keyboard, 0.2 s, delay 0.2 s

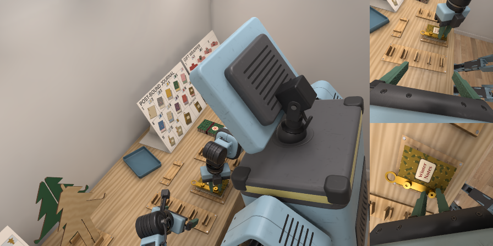R 52 1008 789, 0 100 0, 99 0 13, 24. L -84 924 612, 34 71 61, 88 -1 -47, 110. Base. Camera 1056, -5 64 77, 100 7 0

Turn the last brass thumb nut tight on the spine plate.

R> q23
